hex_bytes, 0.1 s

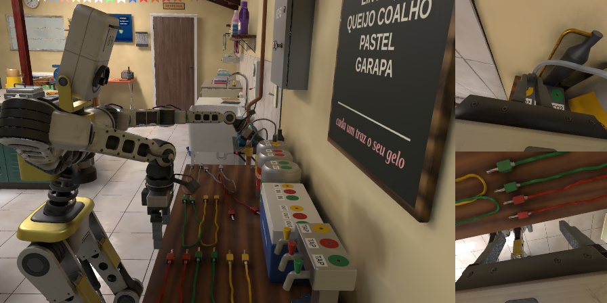R -156 451 795, 0 100 0, 1 0 -100, 110. L 184 425 1593, 83 56 1, 2 0 -100, 17. Base. Camera 553, 1 28 96, 100 -2 0

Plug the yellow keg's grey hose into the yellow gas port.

8008008008008008000007D480181C7FD80F7FAFFF800800800
